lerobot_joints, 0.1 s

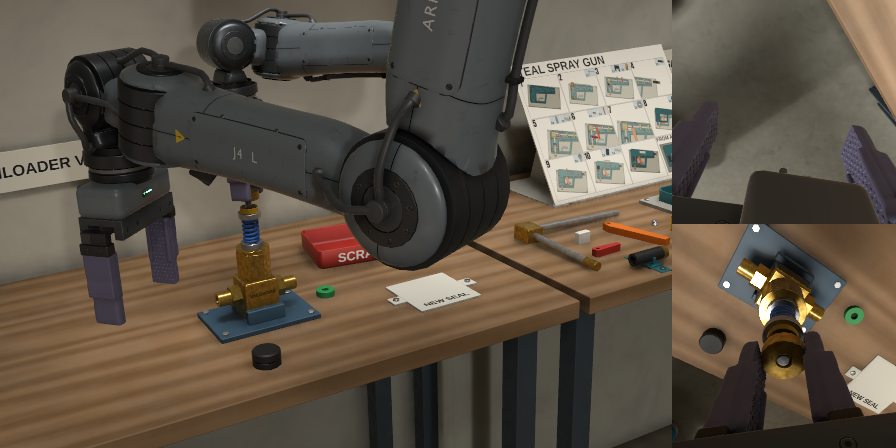R joints 24 -1 25 71 -68 -103 -135, 508 -308 1056, -5 0 -100, 1 -100 0, 30. L joints 6 -3 -20 95 -4 -102 24, 440 90 1072, 0 0 -100, 0 -100 0, 94. Torso joints 729. Base. Camera -50 794 1421, 34 -88 -33, -94 -34 -5
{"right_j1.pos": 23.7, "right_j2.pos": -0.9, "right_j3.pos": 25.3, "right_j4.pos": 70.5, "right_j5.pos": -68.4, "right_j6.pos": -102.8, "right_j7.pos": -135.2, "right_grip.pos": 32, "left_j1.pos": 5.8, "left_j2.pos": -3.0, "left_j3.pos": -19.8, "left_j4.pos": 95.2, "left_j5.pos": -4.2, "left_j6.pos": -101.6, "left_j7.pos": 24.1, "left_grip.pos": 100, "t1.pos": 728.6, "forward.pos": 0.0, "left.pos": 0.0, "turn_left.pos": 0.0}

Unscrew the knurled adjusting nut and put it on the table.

{"right_j1.pos": 24.0, "right_j2.pos": -2.1, "right_j3.pos": 27.0, "right_j4.pos": 71.7, "right_j5.pos": -68.7, "right_j6.pos": -104.9, "right_j7.pos": -135.9, "right_grip.pos": 0, "left_j1.pos": 5.8, "left_j2.pos": -3.0, "left_j3.pos": -19.8, "left_j4.pos": 95.1, "left_j5.pos": -4.2, "left_j6.pos": -101.6, "left_j7.pos": 24.1, "left_grip.pos": 100, "t1.pos": 728.7, "forward.pos": 0.0, "left.pos": 0.0, "turn_left.pos": 0.0}
